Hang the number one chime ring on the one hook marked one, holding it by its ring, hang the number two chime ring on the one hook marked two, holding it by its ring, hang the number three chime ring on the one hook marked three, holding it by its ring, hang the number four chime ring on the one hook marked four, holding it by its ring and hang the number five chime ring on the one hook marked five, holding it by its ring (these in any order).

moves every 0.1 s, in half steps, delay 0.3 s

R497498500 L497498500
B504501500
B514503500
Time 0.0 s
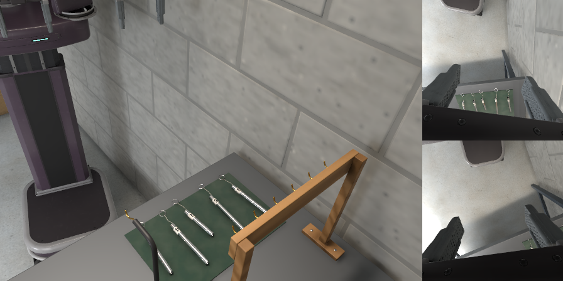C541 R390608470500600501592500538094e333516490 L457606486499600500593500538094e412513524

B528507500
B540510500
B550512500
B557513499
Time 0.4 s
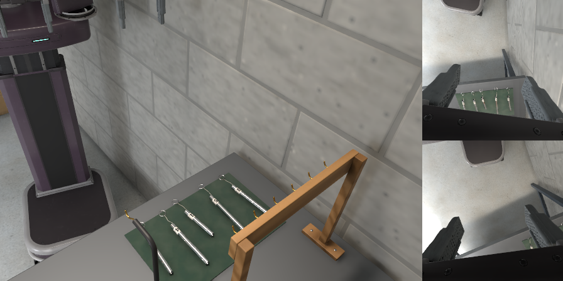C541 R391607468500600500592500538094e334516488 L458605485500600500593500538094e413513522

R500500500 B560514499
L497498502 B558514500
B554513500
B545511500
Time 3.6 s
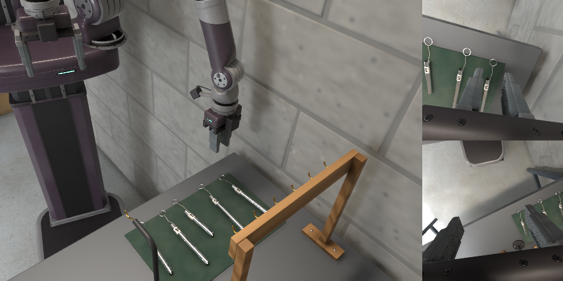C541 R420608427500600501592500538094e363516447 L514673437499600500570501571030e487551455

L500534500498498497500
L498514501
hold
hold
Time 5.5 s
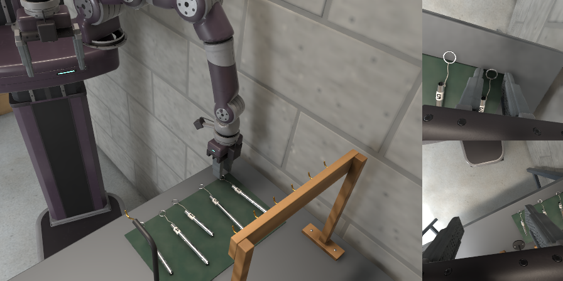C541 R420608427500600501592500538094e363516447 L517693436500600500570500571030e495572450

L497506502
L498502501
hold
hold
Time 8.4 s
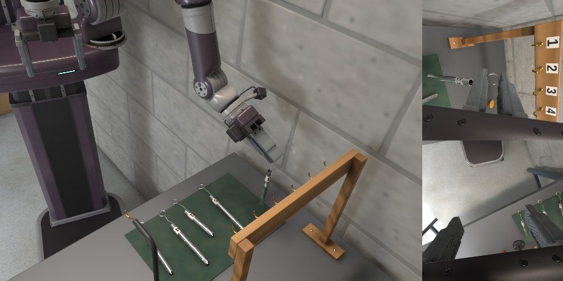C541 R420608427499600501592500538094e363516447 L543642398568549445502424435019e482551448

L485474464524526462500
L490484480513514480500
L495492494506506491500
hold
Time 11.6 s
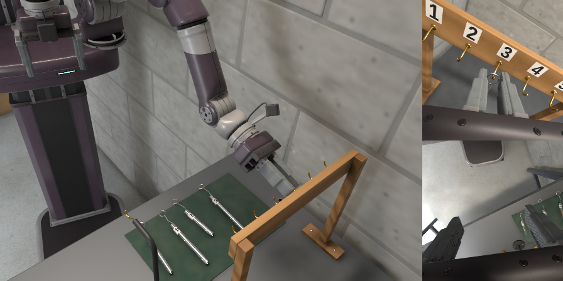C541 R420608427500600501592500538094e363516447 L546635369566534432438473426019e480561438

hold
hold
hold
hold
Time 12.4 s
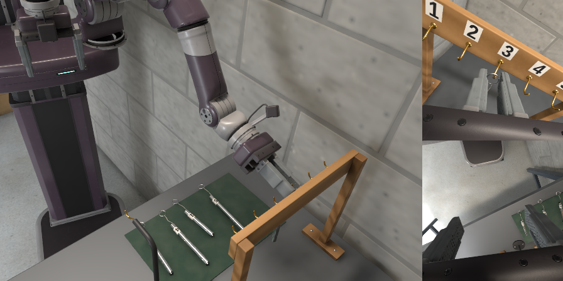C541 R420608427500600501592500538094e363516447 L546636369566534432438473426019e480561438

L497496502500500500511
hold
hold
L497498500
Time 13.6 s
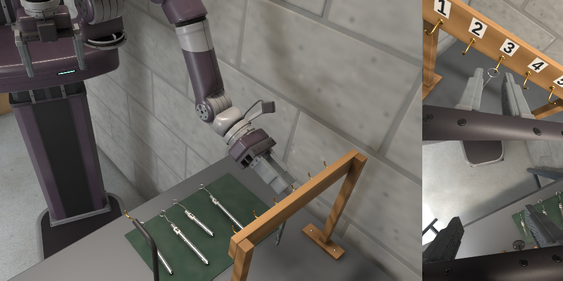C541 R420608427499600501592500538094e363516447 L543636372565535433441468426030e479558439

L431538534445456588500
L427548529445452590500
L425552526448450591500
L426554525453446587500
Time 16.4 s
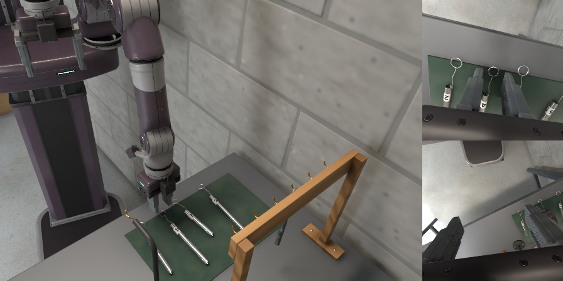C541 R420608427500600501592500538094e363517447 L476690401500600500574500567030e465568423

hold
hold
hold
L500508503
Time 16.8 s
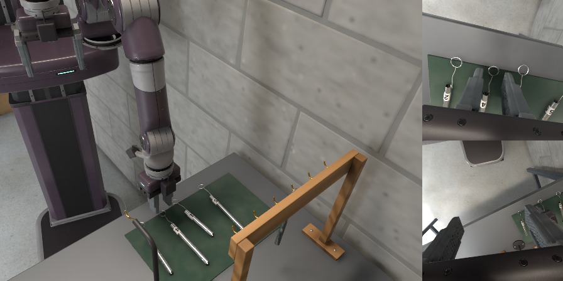C541 R420608427500600501592500538094e363517447 L476690401500600500574500567030e465569423

L500518503
L501526502
L501526502
L500520503
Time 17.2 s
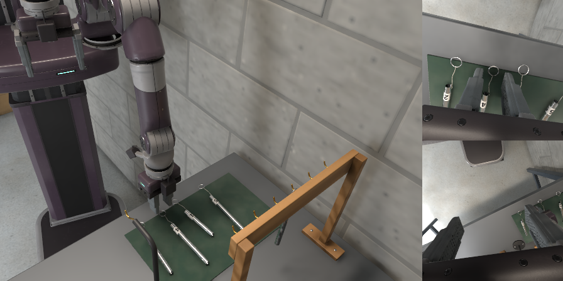C541 R420608427500600501592500538094e363517447 L476691401500600500574500567030e465569423

L500514503
L498508501
L498506501
hold
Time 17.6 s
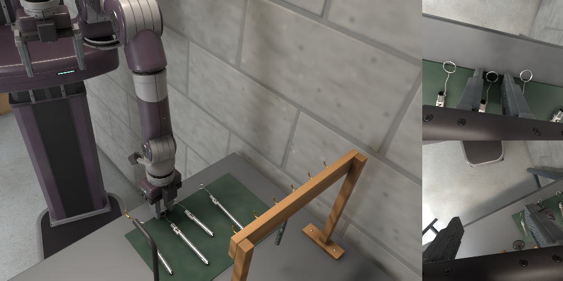C541 R420608427500600501592500538094e363517447 L476697401500600500574500567030e466574422

hold
L498500501500500500485
hold
hold
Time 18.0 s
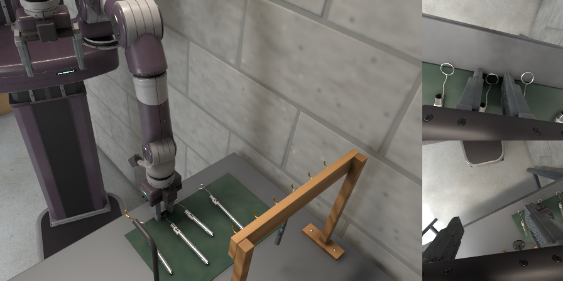C541 R420608427500600501592500538094e363517447 L477698401500600500574500567030e466576422

hold
L498494501497500500500
L499482498492500496500
L501464492479500488500
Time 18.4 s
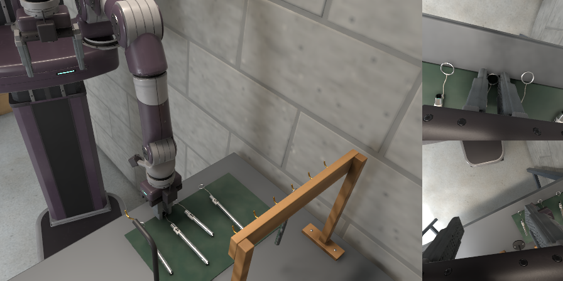C541 R420608427500600501592500538094e363517447 L477698401500600500574500567019e466576422

L508448484461500477500
L518430477446496470500
L523412471437490469500
L529402461437478479500
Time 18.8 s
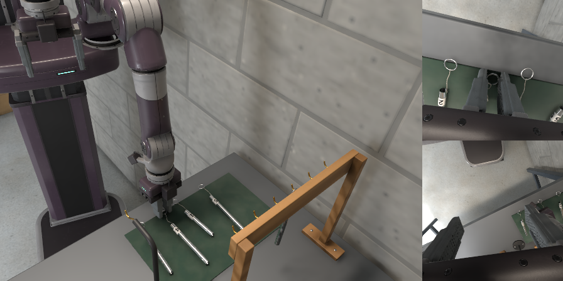C541 R420608427499600501592500538094e363517447 L477695400504600493574502567019e465572423

L537404450445460496500
L545416437449444515500
L553428424448432534500
L558438420445426546500
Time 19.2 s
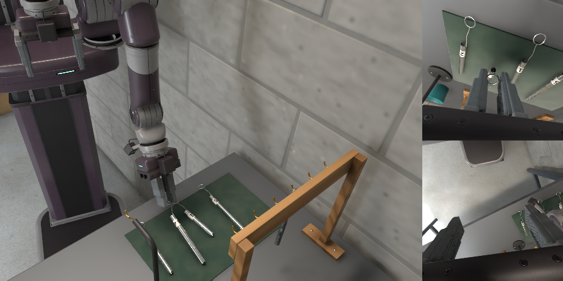C541 R420608427500600501592500538094e363517447 L482678394524585454570517569019e464560429

L558442424443426550500
L555438437439428552500
L551428452437430556500
L554418472434430559500
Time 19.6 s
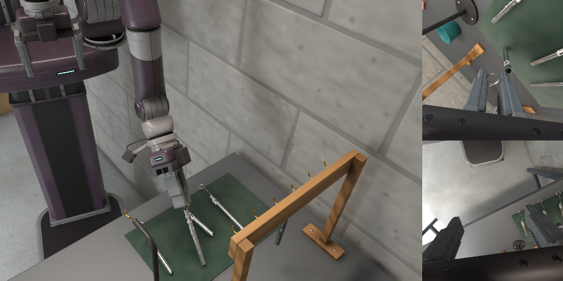C541 R420608427500600501592500538094e363517447 L493662378534571439524556579019e464555431

L561412492434432559500
L572418504431434558500
L584430505428436558500
L584444502430442557500
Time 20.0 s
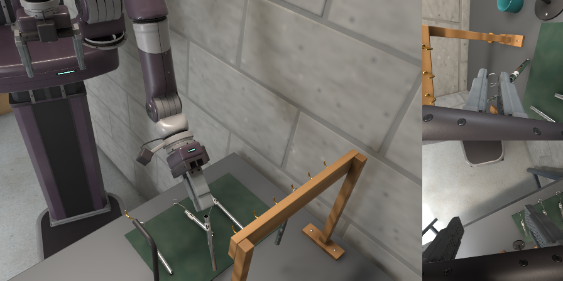C541 R420608427500600501592500538094e363517447 L505648367542557430460581542019e465552433

L574458500436452552500
L556472496449464543500
L534486495466478528500
L515492496481488514500
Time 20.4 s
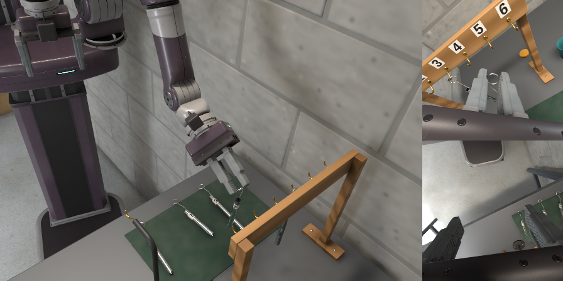C541 R420608427500600501592500538094e363517447 L522633367554542427422558476019e470550438

hold
hold
hold
L497498500500500500500
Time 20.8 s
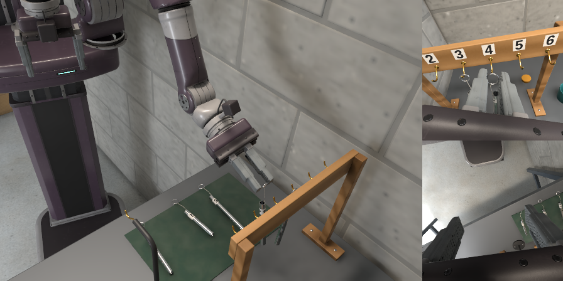C541 R420608427500600501592500538094e363517447 L531629366558536427419529450019e473552438

hold
hold
hold
L497496502
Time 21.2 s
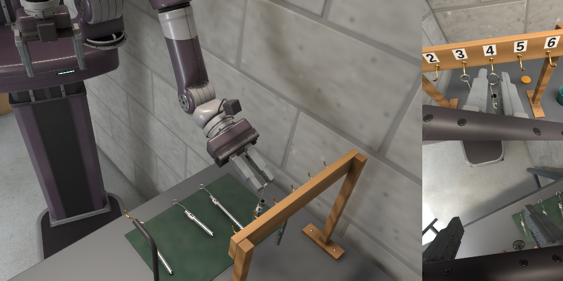C541 R420608427500600501592500538094e363517447 L531629366559535427419527448019e473552438

L502502496
L512510486
L517514480
L512512483
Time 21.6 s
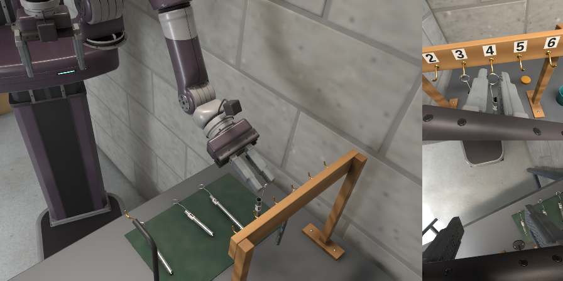C541 R420608427500600501592500538094e363517447 L531629366559535427419527448019e473552438

L507510490
L504508492
L504508495
L504506495
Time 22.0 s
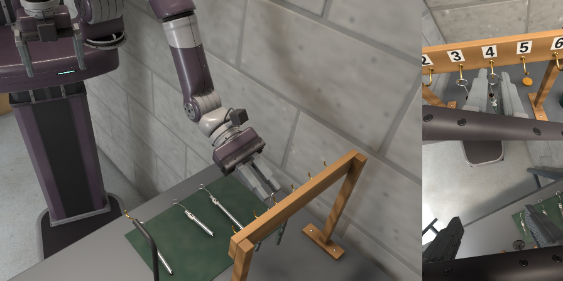C541 R420608427500600501592500538094e363517447 L534632362559535427419527448019e475556436

L502508496
L499508498
L497504500
hold
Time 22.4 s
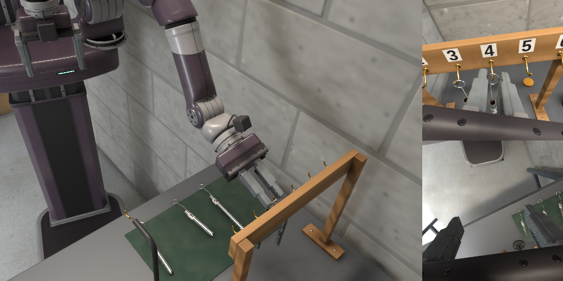C541 R420608427500600501592500538094e363517447 L536634360559535427419527448019e476559435

hold
hold
hold
hold
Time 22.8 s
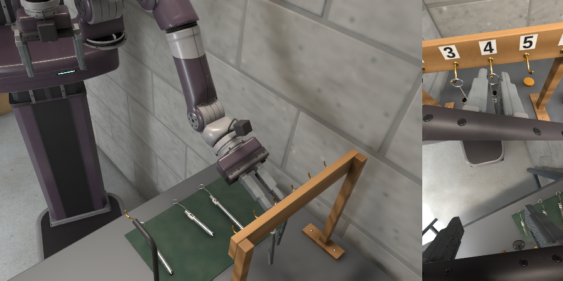C541 R420608427500600501592500538094e363517447 L536636360559535427419527448019e476561435

hold
hold
hold
hold
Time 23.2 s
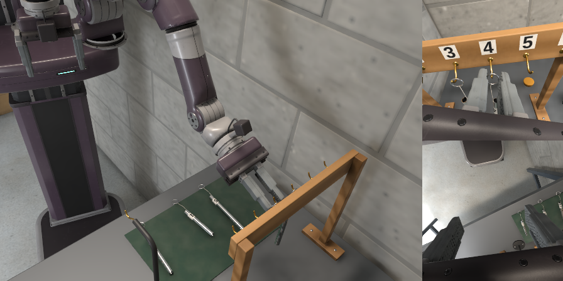C541 R420608427500600501592500538094e363517447 L536636360559535427419527448019e476561435

hold
L498496501500500500511
hold
hold
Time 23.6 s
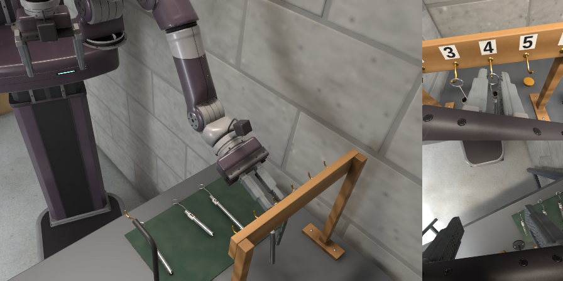C541 R420608427500600501592500538094e363517447 L536636360559535427419527448019e476561435

hold
hold
L492498506
L487496512
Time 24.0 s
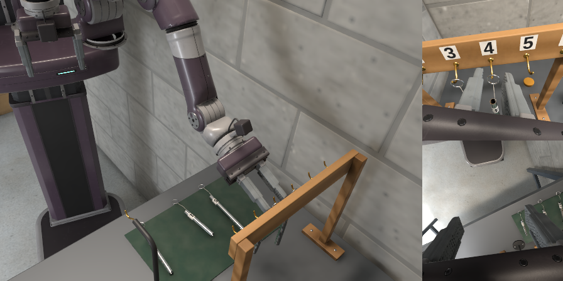C541 R420608427500600501592500538094e363517447 L536636360559535427419527448030e476561435

L477496522505504494500
L468496534516508485500
L458506544534518472500
L449514553552528459500
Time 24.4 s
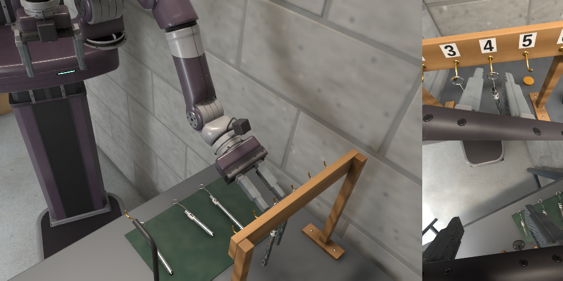C541 R420608427499600501592500538094e363517447 L535636361559535427419527448030e476560435

L443528557565538450500
L438538558574546442500
L437548556577554443500
L436558558578558444500
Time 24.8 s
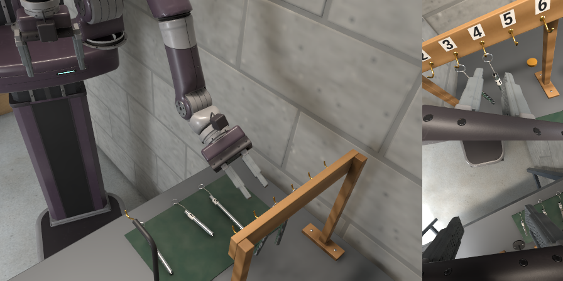C541 R420608427499600501592500538094e363517447 L527637370557541429422553467030e473554438

L437560556574562445500
L437560556572566446500
L439560555572570449500
L437562556570574453500
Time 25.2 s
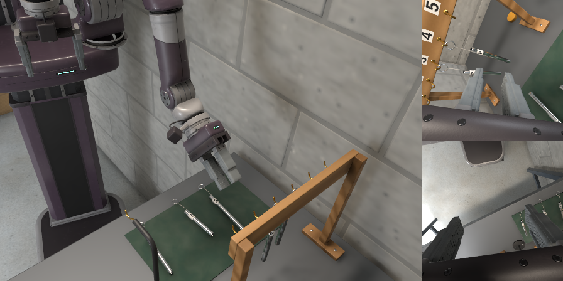C541 R420608427499600501592500538094e363517447 L515648383551555434452582531030e471551439

L437562556567576456500
L438560554562578459500
L438560554559572472500
L440562554556562488500
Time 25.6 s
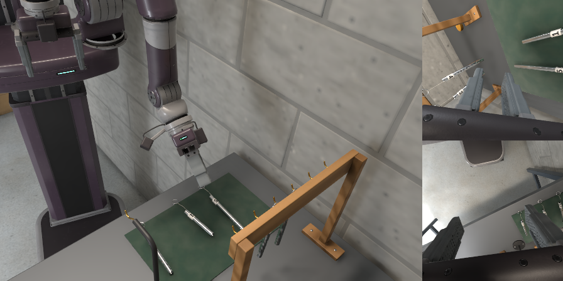C541 R420608427500600501592500538094e363517447 L502661395543569442512559580030e470553438

L449564548556542511500
L457564539558522532500
L468558531557510537500
L477546519551504535500
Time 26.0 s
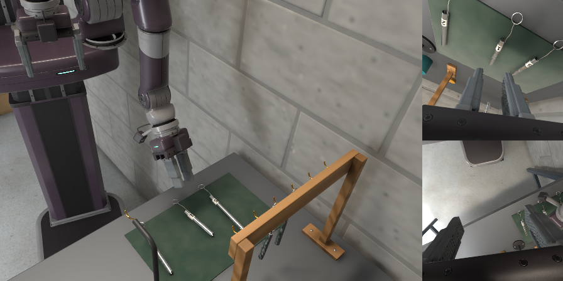C541 R420608427500600501592500538094e363517447 L490674406532584455564516575030e469558436

L486534511536500525500
L493522508521498515500
L496510505509498506500
L498502501
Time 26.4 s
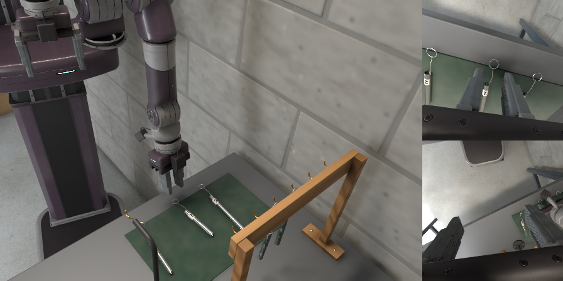C541 R420608427500600501592500538094e363517447 L483687413507599490570502571030e470563431

L497500500500500500500
hold
L498498501
hold
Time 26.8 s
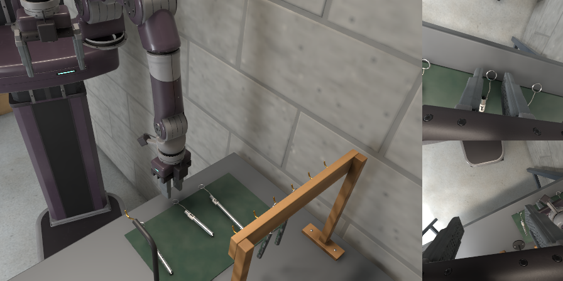C541 R420608427500600501592500538094e363517447 L482690414500600500569500572030e471567430

hold
hold
L498508501500506500500
L501520502500512500500
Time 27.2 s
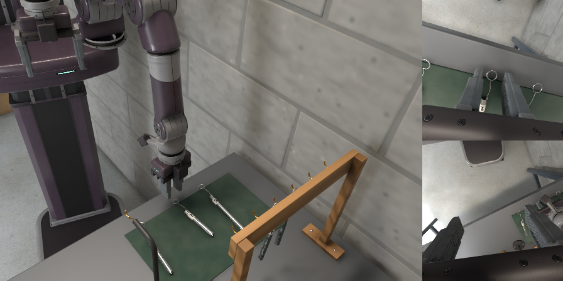C541 R420608427500600501592500538094e363517447 L482691413500600500570500572030e472567430

L501528502500514500500
L501528502499514498500
L503522500
L500516500
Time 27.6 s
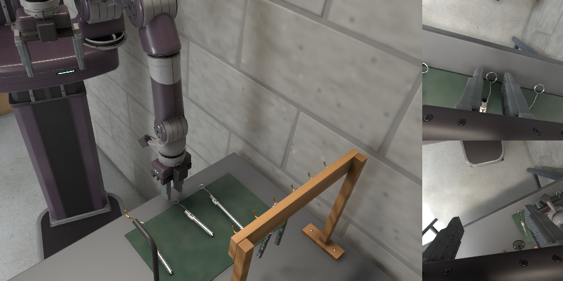C541 R420608427500600501592500538094e363517447 L482693414500600500573500569030e472569429

L499508498
L498504501
L498500501
hold
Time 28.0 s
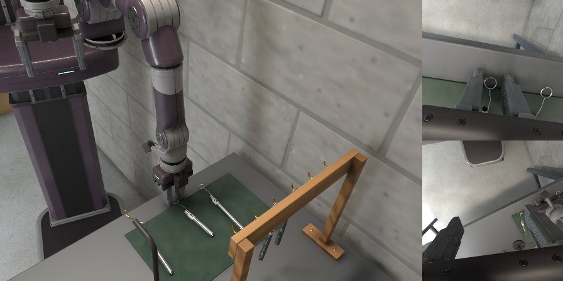C541 R420608427500600501592500538094e363517447 L483698413500600500577500564030e473574428

hold
hold
hold
hold
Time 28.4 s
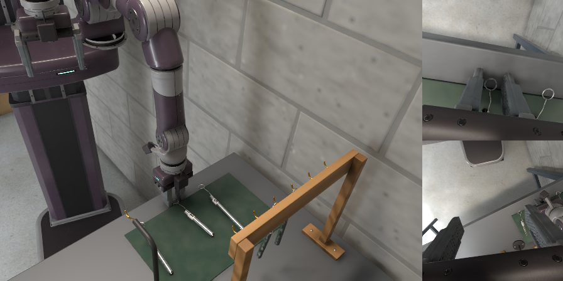C541 R420608427500600501592500538094e363517447 L483699413500600500577500564030e473575428

hold
hold
hold
hold
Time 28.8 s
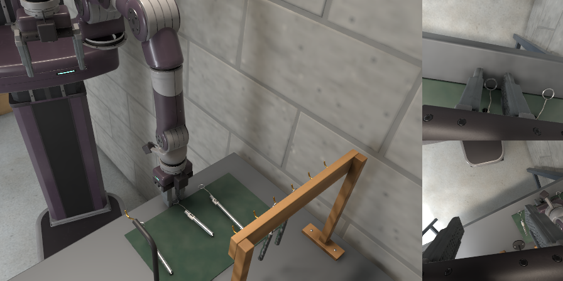C541 R420608427500600501592500538094e363517447 L483699413500600500577500564030e473575428

L498498501500500500485
hold
hold
hold
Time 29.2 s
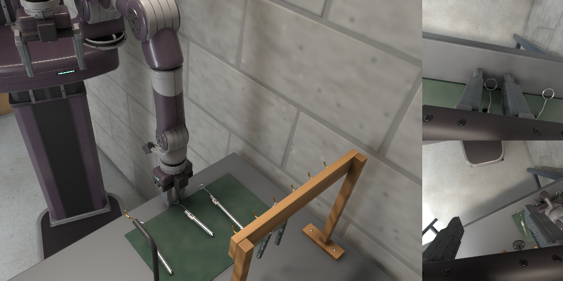C541 R420608427500600501592500538094e363517447 L483699413500600500577500564030e473575428

L497492500499500498500
L499480498495502496500
L504464492484500489500
Re500498500 L512448483469498478500e481454529
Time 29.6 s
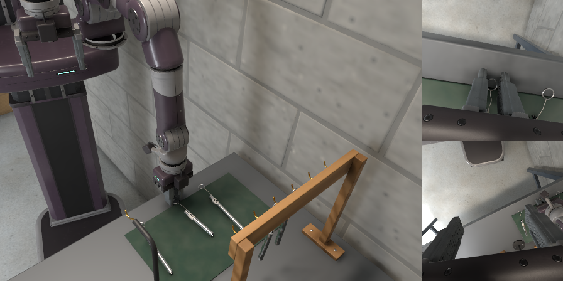C541 R420608427500600501592500538094e363517447 L483699413500600500577500564019e473575428

L522434476456500468500e477452537
L532420466446502460500
L544418455448512454500
L557430446463524450500
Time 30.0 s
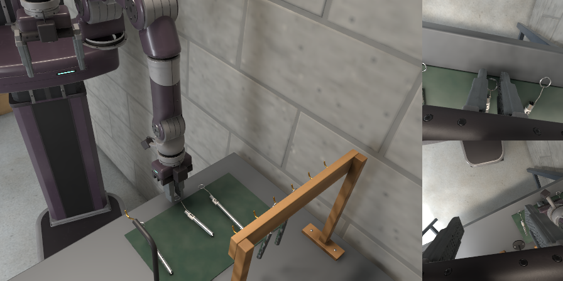C541 R420608427499600501592500538094e363517447 L484694412506599491577501564019e471568431

L569442442482540446500
L570446443502554439500
L570442453516562428500
L566432471524562422500
